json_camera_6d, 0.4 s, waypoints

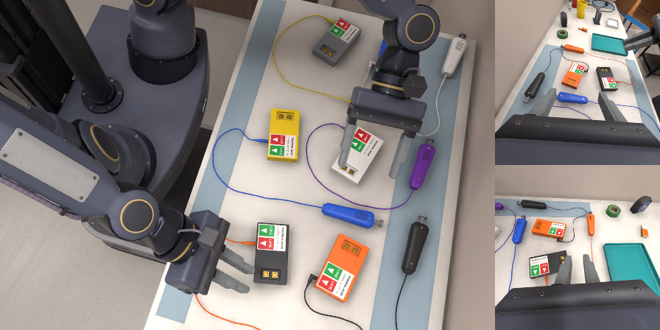R -7 176 681, 67 53 53, -28 83 -49, 20. L 203 0 731, -21 94 28, -98 -22 2, 77. Base. Camera 1626, 1 -35 -94
{"right": {"position": [-0.007, 0.176, 0.681], "rotation": [0.693, -0.178, -0.699, -0.276, 0.830, -0.485], "gripper": 0.020}, "left": {"position": [0.203, 0.000, 0.731], "rotation": [-0.076, 0.266, -0.961, -0.975, -0.221, 0.016], "gripper": 0.077}, "base": [0.000, 0.000, 0.000]}

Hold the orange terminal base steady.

{"right": {"position": [0.086, 0.169, 0.741], "rotation": [0.566, -0.006, -0.824, -0.471, 0.819, -0.329], "gripper": 0.020}, "left": {"position": [0.198, 0.123, 0.754], "rotation": [-0.285, 0.244, -0.927, -0.884, -0.441, 0.156], "gripper": 0.077}, "base": [0.000, 0.000, 0.000]}
